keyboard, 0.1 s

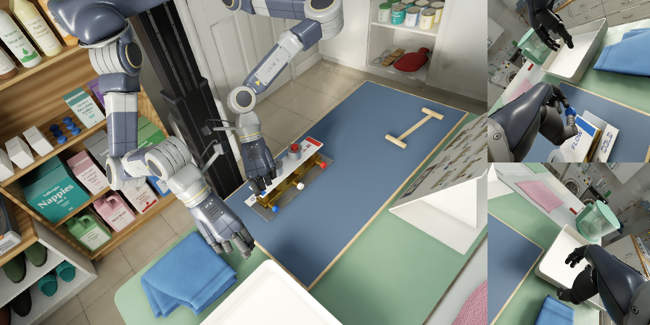R -151 592 334, 0 100 0, 66 0 -75, 52, tips 15 13 124, 24 81 126, 7 81 126, -10 40 66, -21 39 59. L -105 644 514, 0 100 -1, -14 1 99, 8, tips 18 -30 107, 18 -62 108, 6 -44 69, -10 -42 61, -21 -40 55. Base. Camera 780, -16 71 68, 98 22 0

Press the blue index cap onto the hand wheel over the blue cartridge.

R> x1 L> d12 r9 w17 x8
